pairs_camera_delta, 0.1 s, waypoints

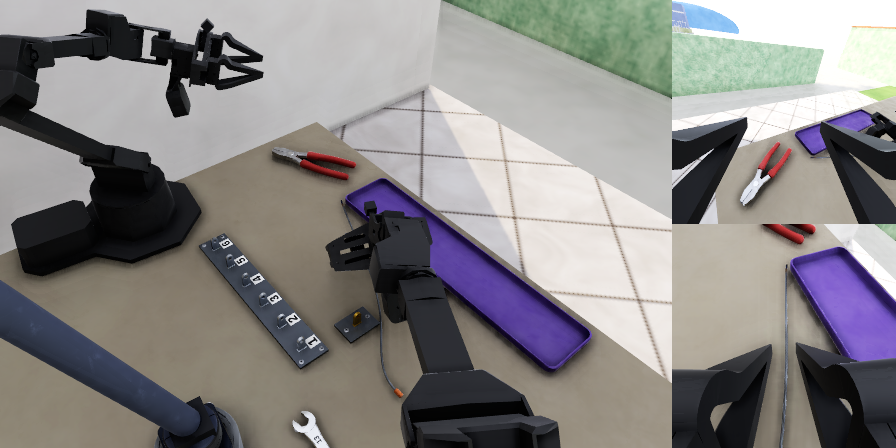R 47 37 879, -16 12 98, 95 -25 18, 22. L -137 -267 931, 96 13 25, 11 63 -77, 66. Camera 671, 0 -72 -69

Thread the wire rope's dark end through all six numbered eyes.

R: position x=-2 y=+6 z=+16 rotation rx=+0.7 ry=+2.1 rz=+2.3 grip=-8 | L: position x=+0 y=+0 z=+0
